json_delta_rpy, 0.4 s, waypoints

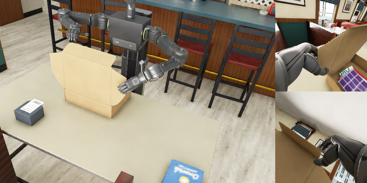R 496 -167 394, 77 43 -48, 42 22 88, 39, tips 13 14 104, 17 65 105, 3 66 105, -11 66 102, -23 68 92. L 614 236 276, -19 -68 -70, -96 26 0, 40, tips 13 -13 104, 18 -66 105, 3 -66 105, -10 -66 102, -23 -68 92. Base. Camera 1625 702 1031, -77 -28 -58, -41 91 9

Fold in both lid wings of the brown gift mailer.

{"right": {"position": {"x": -5.4, "y": -73.9, "z": -7.0}, "rotation": {"roll": -7.8, "pitch": 27.1, "yaw": -6.2}, "grip": 0.50, "thumb": {"thumb_x": 0.1, "thumb_y": -1.1, "thumb_z": 0.0}, "index": {"index_x": 0.0, "index_y": 0.4, "index_z": 0.0}, "middle": {"middle_x": 0.0, "middle_y": 0.3, "middle_z": 0.0}, "ring": {"ring_x": 0.0, "ring_y": 0.3, "ring_z": 0.0}, "little": {"little_x": -0.2, "little_y": 0.9, "little_z": 0.2}}, "left": {"position": {"x": 1.3, "y": 0.1, "z": 0.2}, "thumb": {"thumb_x": 0.0, "thumb_y": -0.1, "thumb_z": 0.0}, "index": {"index_x": 0.1, "index_y": -0.7, "index_z": -0.2}, "middle": {"middle_x": 0.0, "middle_y": -0.1, "middle_z": 0.0}, "ring": {"ring_x": 0.0, "ring_y": -0.1, "ring_z": 0.2}, "little": {"little_x": 0.1, "little_y": -0.1, "little_z": 0.0}}, "base": {"forward": -0.1, "left": -0.2, "turn_left": 0.0}}
